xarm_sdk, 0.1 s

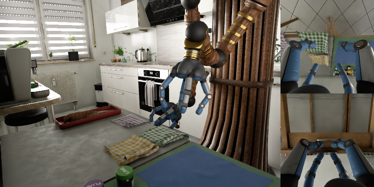R 534 -115 707, 96 -1 -28, 20 71 68, 42, tips 0 -31 179, 31 0 179, 0 31 179, -31 0 179. L 644 166 887, 30 0 -95, -67 71 -21, 104, tips 0 62 179, 62 0 179, 0 -62 179, -62 0 179. Base. Camera 1173 630 1100, -58 -79 -22, -80 60 -5
right.set_servo_cartesian([533.8, -115.2, 706.8, 112.2, 42.8, 105.1])
right.set_gripper_position(182)
right.move_thumb(0.0, -31.0, 179.0)
right.move_index(30.6, 0.1, 178.9)
right.move_middle(-0.3, 30.5, 178.9)
right.move_ring(-30.6, -0.4, 179.0)
left.set_servo_cartesian([643.8, 165.8, 886.7, -167.4, 12.5, -134.1])
left.set_gripper_position(453)
left.move_thumb(0.0, 61.9, 178.7)
left.move_index(61.5, -0.3, 178.6)
left.move_middle(-0.3, -61.9, 178.9)
left.move_ring(-61.5, 0.2, 178.9)
base.move(0.0, 0.0, 0.0)

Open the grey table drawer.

right.set_servo_cartesian([548.1, -115.3, 692.5, 105.5, 44.2, 100.5])
right.set_gripper_position(183)
right.move_thumb(0.0, -30.7, 179.4)
right.move_index(30.8, 0.1, 179.0)
right.move_middle(-0.3, 30.7, 179.0)
right.move_ring(-30.9, -0.4, 179.1)
left.set_servo_cartesian([643.8, 166.3, 886.4, -167.4, 12.4, -134.1])
left.set_gripper_position(454)
left.move_thumb(0.0, 62.1, 178.7)
left.move_index(61.7, -0.3, 178.6)
left.move_middle(-0.3, -62.1, 178.9)
left.move_ring(-61.7, 0.2, 178.9)
base.move(-0.1, -0.1, 0.0)
